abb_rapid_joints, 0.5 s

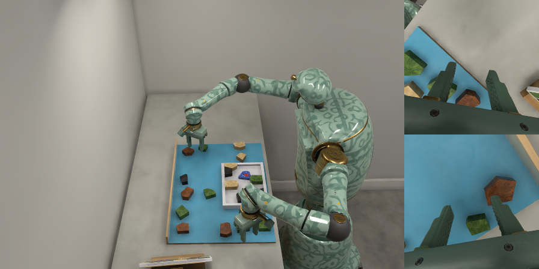R joints 110 15 -107 60 -104 98 -49, 624 -119 70, -1 1 -100, 87 -48 -1, 56. L joints 112 85 -93 114 134 -118 13, 409 438 105, 0 0 -100, 83 56 0, 46. Torso joints 256. Base. Camera 518 1443 1379, 4 -78 -62, -100 -2 -4
T_ROB_R: MoveAbsJ [110.1,14.7,-107.0,59.7,-104.3,98.4,-48.6], vmax, fine, tool0;
T_ROB_R: g_MoveTo 56.5;
T_ROB_L: MoveAbsJ [111.6,85.4,-93.4,113.9,133.5,-118.0,12.6], vmax, fine, tool0;
T_ROB_L: g_MoveTo 45.6;
Set_torso [255.7];
Set_base [0.0,0.0,0.0];

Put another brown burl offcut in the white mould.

T_ROB_R: MoveAbsJ [106.8,11.7,-108.3,45.8,-104.0,98.3,-52.3], vmax, fine, tool0;
T_ROB_L: MoveAbsJ [111.5,85.4,-93.4,113.9,133.5,-118.0,12.6], vmax, fine, tool0;
Set_base [0.1,0.0,0.0];
